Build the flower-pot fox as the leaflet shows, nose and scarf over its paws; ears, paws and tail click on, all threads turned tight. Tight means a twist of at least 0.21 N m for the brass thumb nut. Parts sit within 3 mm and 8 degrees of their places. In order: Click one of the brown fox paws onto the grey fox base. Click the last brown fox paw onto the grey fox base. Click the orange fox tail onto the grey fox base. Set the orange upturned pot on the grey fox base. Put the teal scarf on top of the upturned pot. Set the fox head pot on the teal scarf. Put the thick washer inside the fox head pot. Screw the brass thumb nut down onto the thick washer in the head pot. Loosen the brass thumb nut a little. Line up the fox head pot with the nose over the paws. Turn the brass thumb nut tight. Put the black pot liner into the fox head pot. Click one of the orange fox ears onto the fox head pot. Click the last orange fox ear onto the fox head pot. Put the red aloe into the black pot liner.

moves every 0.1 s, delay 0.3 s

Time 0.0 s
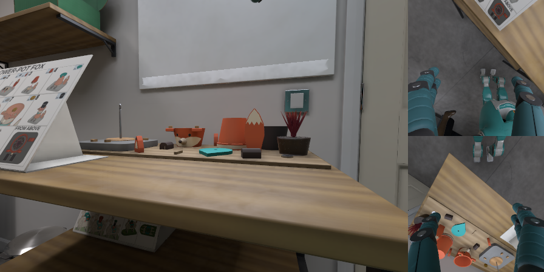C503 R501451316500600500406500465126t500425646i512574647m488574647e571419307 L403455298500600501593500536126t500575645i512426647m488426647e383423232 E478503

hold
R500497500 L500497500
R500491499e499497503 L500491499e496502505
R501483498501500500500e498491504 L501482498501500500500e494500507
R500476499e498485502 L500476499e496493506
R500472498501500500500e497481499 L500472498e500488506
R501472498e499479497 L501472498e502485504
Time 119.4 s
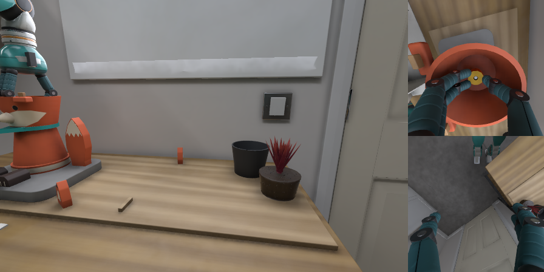C513 R579455255500600500432500573126t500425646i512574647m488574647e589426187 L393511372500600500552500586019t500520645i512484646m488484646e379451299 E546513

L500501500499560499500
L500501500499560499500
L500502500499560500500t500496499e500503500
L500502500499560500500
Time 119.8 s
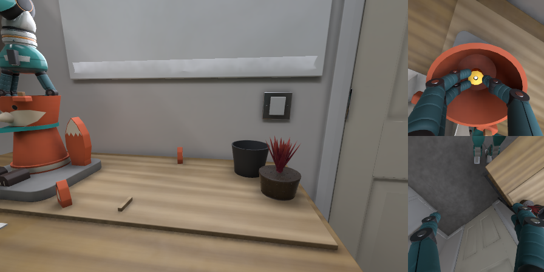C513 R579455254500600500432500573126t500425646i512574647m488574647e589427187 L393511372499600500599501513018t500519645i512484646m488484646e379453299 E546513

L500502500499560499500
L500502500499560499500e499503500
L500502500499560500500
L500502500499556500500
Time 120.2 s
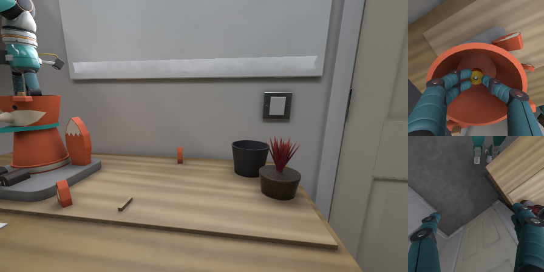C513 R579455255500600500432500573126t500425646i512574647m488574647e589426187 L393511372499600500572500431017t500518645i512485646m488484646e378453299 E546513

L500502500499535500500
L500502501500513500500
Lt500495498i500505499m500503499
hold
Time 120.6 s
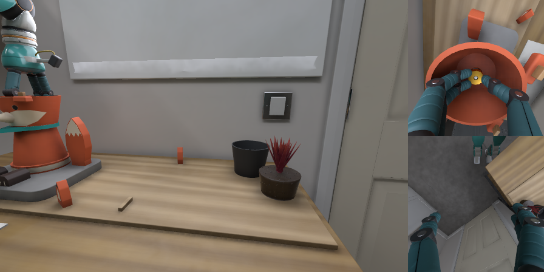C513 R579455255500600500432500573126t500425646i512574647m488574647e589426187 L393511372499600500498500400017t500518645i512485646m488485645e378454299 E546513

Lt500493498i500506499m500504499
L500499500
L500497500t500494498i500505498m500505499
Lt500498500i500502499m500502500
Lt500503501i500497500m500497501
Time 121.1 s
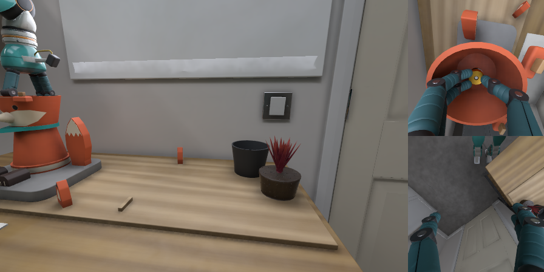C513 R579455255500600500432500573126t500425646i512574647m488574647e589426187 L393511372499600500492500400014t500517644i512486646m488485645e378454299 E546513

Lt500507502i500493501m500494501
Li500492501m500493501
Lt500505501i500495501
L500500500m500498500
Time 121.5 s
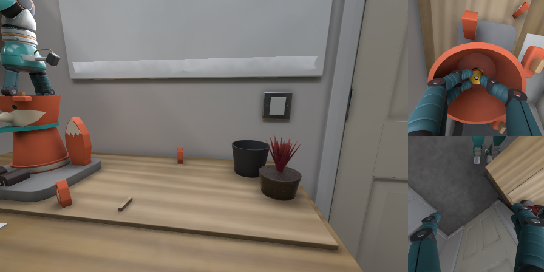C513 R579455255500600500432500573126t500425646i512574647m488574647e589426187 L393510372499600500493500400012t500515644i512486646m488486646e378454299 E546513

Li500499500
L500500500500496500500e499504501
L500500500500475500500e500503501
L500500500501453500500
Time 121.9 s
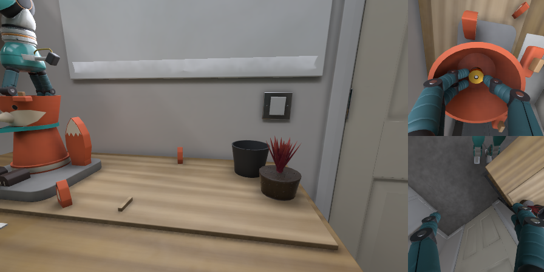C513 R579455255500600500432500573126t500425646i512574647m488574647e589426187 L393510372499600500493500400025t500522646i512480647m488479647e378454299 E546513

L500501500501443500500
L500499500501441500500e500499500
L500500500500440500500
L500501500501440500500
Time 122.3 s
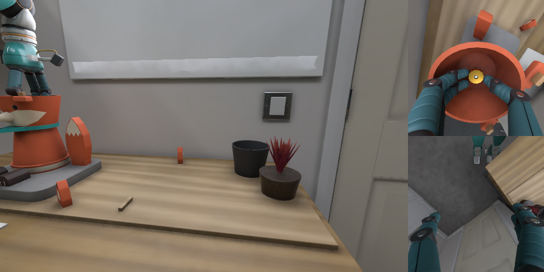C513 R579455255500600500432500573126t500425646i512574647m488574647e590426187 L393510372499600500539500408025t500522646i512479647m488480647e378453299 E546513

L500501500501440501500e500499500
L500500500501440501500
L500500500501440500500
L500500500501440500500e501498500
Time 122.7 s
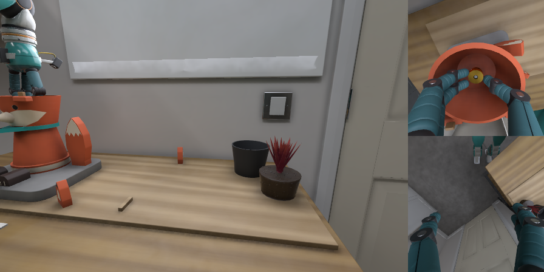C513 R579455255500600500432500573126t500425646i512574647m488574647e589426187 L393510372500600500596500473025t500522646i512479647m488480647e378453299 E546513

L500500500501440500500
L500500500501440500500
L500500500501440500500e500499501
L500500500500440500500
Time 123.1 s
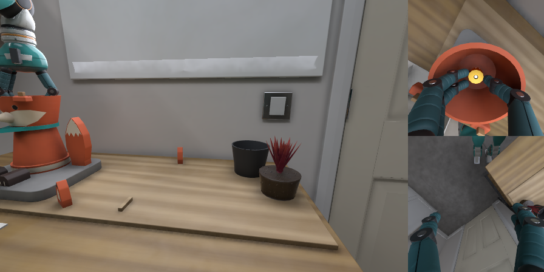C513 R579455255500600500432500573126t500425646i512574647m488574647e590426187 L393510372500600500587500549025t500522646i512479647m488480647e379452299 E546513

L500501500500440500500
L500501500500441501500e501498501
L500500500501440501500
L500500500501440501500
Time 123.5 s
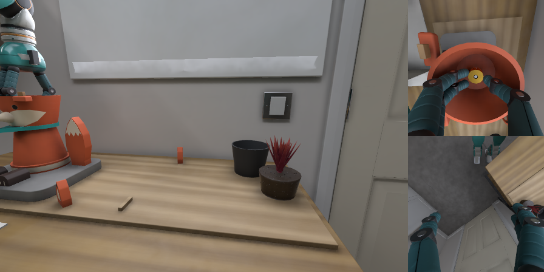C513 R579455255500600500432500573126t500425646i512574647m488574647e589426187 L393510372500600500515500599025t500522646i512479647m488480647e379451299 E546513

L500501500501440500500e501499500
L501500501501440500500
L500500500501440500500
L500500500501441500500e500498500
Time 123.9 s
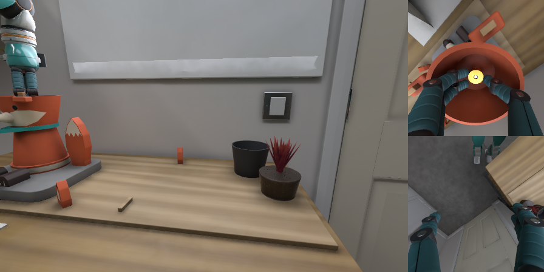C513 R579455255500600500432500573126t500425646i512574647m488574647e589426187 L392510372499600500433500574025t500522646i512479647m488480647e379450299 E546513

L500500499500441500500
L500500500500440500500
L500501500501439501500e500499500
L500501500501444501500
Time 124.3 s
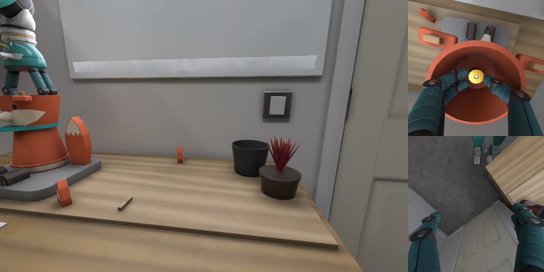C513 R579455255500600500432500573126t500425646i512574647m488574647e589426187 L393510372500600500401500483025t500522646i512479647m488480647e380449299 E546513

L500501500501466500500
L500503500500487500500t500495500i500505500m500504500
Lm500505500
Lt500499500i500506500
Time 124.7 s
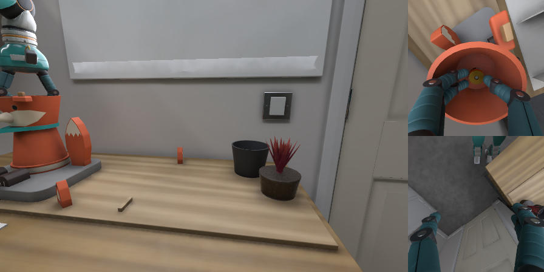C513 R579455255500600500432500573126t500425646i512574647m488574647e589426187 L393510372499600500441499419025t500522646i512479647m488480647e380448299 E546513

Lt500497499i500501499m500501500
Lt500493497i500504498m500503498
Li500503498
L500501500500505499500m500503499
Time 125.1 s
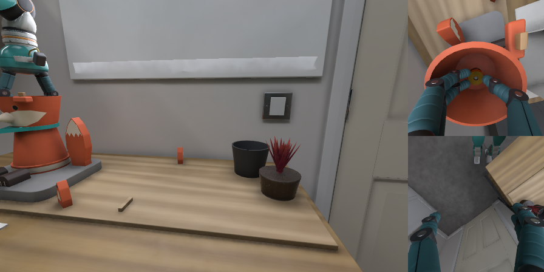C513 R579455255500600500432500573126t500425646i512574647m488574647e589426187 L393511372499600500451499413021t500521646i512483647m488482647e380448299 E546513

L500501501500525499500
L500501501500547500500
L500501501499558500500e499504500
L500501501499561500500
L501501501499561499500
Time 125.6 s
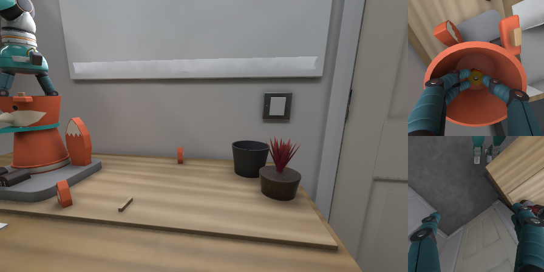C513 R579455255500600500432500573126t500425646i512574647m488574647e589426187 L393511372500600500431500428019t500519645i512483646m488483646e380448299 E546513

L501501501499561499500e499504500
L501501501499561499500
L500501500499561500500
L500501500499561500500e498503499
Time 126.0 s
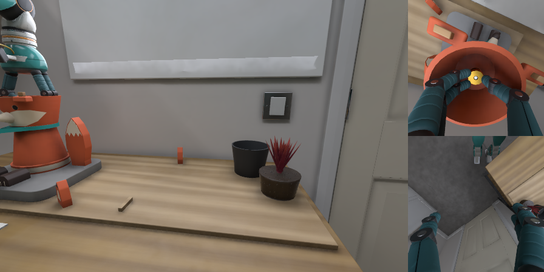C513 R579455255500600500432500573126t500425646i512574647m488574647e589426187 L392511372500600500400499497018t500519645i512483646m488483646e380449299 E546513

L500502500499560499500i500503499m500502499
L500502500499561499500t500498500i500502500
L500502500499561500500t500498500i500503499e499504500
L500502500499561500500m500502500
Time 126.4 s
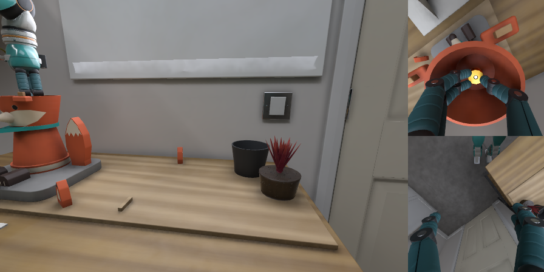C513 R579455255500600500432500573126t500425646i512574647m488574647e589426187 L393511372500600500445500583013t500515643i512485645m488485646e379451299 E546513

L500503500499561500500t500497499i500504499m500503499
L499503500499560500500t500497499i500505499e499503500
L499502500499560499500t500496499m500504499
L499502500499561499500i500506499
